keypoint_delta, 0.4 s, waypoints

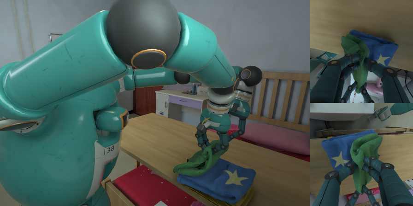R 181 277 513, 1 96 28, -71 -19 68, 4, tips 0 -14 146, 12 8 147, -12 7 147. L 267 277 599, -28 96 -3, 73 19 -65, 3, tips 0 12 146, 12 -9 146, -12 -7 147. Base. Camera 1273, 0 24 97, 100 -1 0

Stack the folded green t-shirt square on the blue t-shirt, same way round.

R524532475507501495513505489t500512495i500490496m500489495 L523532479511500489515504482t500488495i500508497m500511495 B500500500
